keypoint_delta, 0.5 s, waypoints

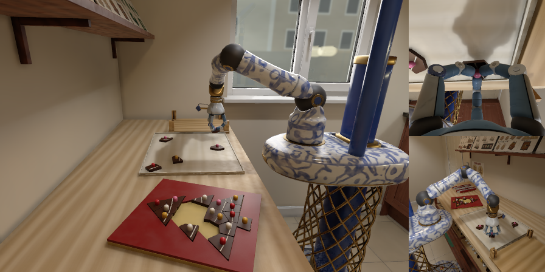R 63 379 1230, 0 100 0, 48 1 87, 10, tips 0 -12 132, 12 7 132, -11 6 132. Base. Camera 435, 1 32 95, 100 -2 0

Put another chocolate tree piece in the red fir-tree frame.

R468491314508500508494500492t500503498i496498497m503498498 B500500500
